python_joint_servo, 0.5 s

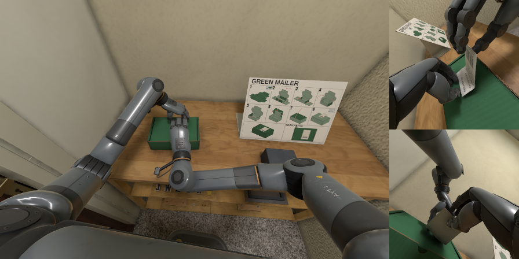R joints 52 20 -96 93 -51 -86 112, 509 137 156, 87 18 -46, 45 10 89, 18, tips 17 29 124, 25 64 125, 6 64 125, -14 64 121. L joints 32 28 -15 90 68 -90 -52, 589 158 90, 0 0 -100, -15 99 0, 17, tips 17 -33 121, 25 -65 123, 6 -68 123, -15 -71 121. Torso joints 685. Base. Head 8 50. Camera 126 10 615, 64 9 -77, 14 -99 0
right.servo_j([0.911, 0.342, -1.673, 1.625, -0.899, -1.509, 1.956])
right.gripper.move(0.018)
right.move_thumb(0.017, 0.029, 0.124)
right.move_index(0.025, 0.064, 0.125)
right.move_middle(0.006, 0.064, 0.125)
right.move_ring(-0.014, 0.064, 0.121)
left.servo_j([0.553, 0.491, -0.253, 1.569, 1.180, -1.576, -0.902])
left.gripper.move(0.017)
left.move_thumb(0.017, -0.033, 0.121)
left.move_index(0.025, -0.065, 0.123)
left.move_middle(0.006, -0.068, 0.123)
left.move_ring(-0.015, -0.071, 0.121)
torso.move(0.685)
base.move(0.000, 0.000, 0.000)
head.move(0.141, 0.874)

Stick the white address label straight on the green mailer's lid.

right.servo_j([0.910, 0.343, -1.674, 1.624, -0.899, -1.508, 1.957])
right.gripper.move(0.006)
right.move_thumb(0.017, 0.037, 0.122)
right.move_index(0.025, 0.059, 0.124)
right.move_middle(0.006, 0.061, 0.124)
right.move_ring(-0.014, 0.057, 0.121)
left.servo_j([0.648, 0.545, -0.196, 1.479, 1.246, -1.648, -0.939])
left.gripper.move(0.030)
left.move_thumb(0.016, -0.024, 0.124)
left.move_index(0.025, -0.070, 0.125)
left.move_middle(0.006, -0.069, 0.125)
head.move(0.143, 0.873)
